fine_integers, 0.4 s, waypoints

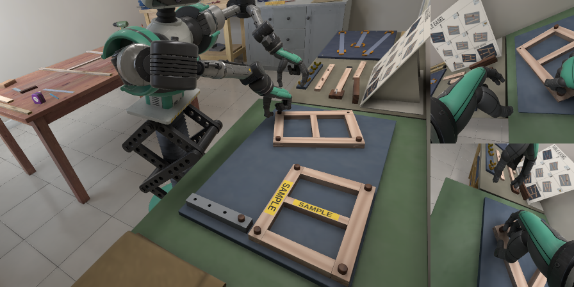R 431 14 36, 2 2 -100, 60 80 3, 12, tips 17 27 107, 18 65 105, 6 44 74, -10 40 66, -21 39 60. L 459 164 93, 4 -18 -98, -98 -18 -1, 64, tips 15 -7 124, 24 -86 125, 7 -86 125, -10 -41 66, -21 -39 60. Base. Camera 604 -828 519, -38 73 -56, 92 37 -13
43064,1398,3620,9906,29665,408,1233,1739,2699,10675,1803,6510,10513,605,4352,7378,-965,4033,6585,-2113,3896,5961,45861,16426,9294,23178,-19422,2250,6414,1495,-694,12443,2359,-8602,12509,652,-8613,12515,-963,-4057,6642,-2135,-3892,5966,0,0,0

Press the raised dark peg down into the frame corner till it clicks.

42992,766,4828,10022,29741,-30,1736,1739,2599,10675,1590,7257,11328,599,4365,7399,-971,4033,6554,-2089,3888,5965,46020,16411,9235,23173,-19414,2227,6391,1556,-662,12447,2360,-8587,12506,656,-8575,12518,-965,-4062,6655,-2099,-3898,5903,0,7,1
